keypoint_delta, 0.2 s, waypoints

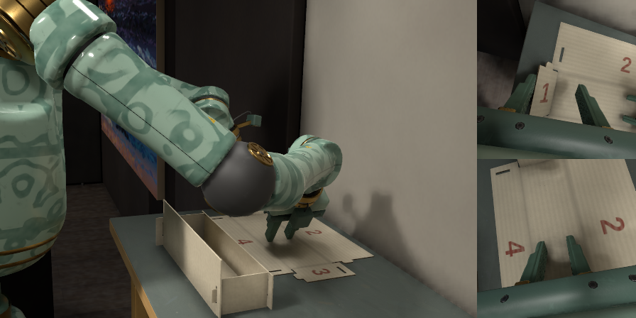R 90 398 1065, -21 82 53, 93 -1 37, 30. L 40 366 1217, 45 89 12, 38 -7 -92, 60. Base. Camera 1275, 1 23 97, 100 -3 0

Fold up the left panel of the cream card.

R500506500497501496505500500 L504496493491503521506498484 B500500500
